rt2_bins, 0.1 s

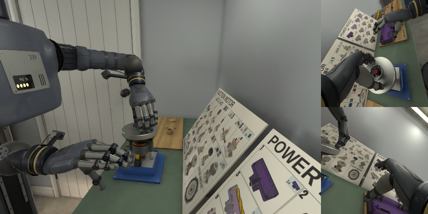R 414 -124 126, 76 11 -64, 65 -3 76, 96, tips 15 -12 123, 21 106 124, 4 106 125, -13 107 122, -28 104 102. L 423 77 163, 2 -2 -100, -48 87 -3, 80, tips 15 0 125, 21 -94 126, 4 -97 125, -12 -99 121, -28 -100 105. Base. Camera 561 -421 372, -12 95 -28, 99 12 -1

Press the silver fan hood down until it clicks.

0 128 128 128 128 128 128 0 128 128 128 128 128 128 128 128 128 128 128 128 128 128 128 128 128 125 128 128 128 20 128 128 128 128 128 128 128 128 128 128 128 128 128 128 128 128 128 128
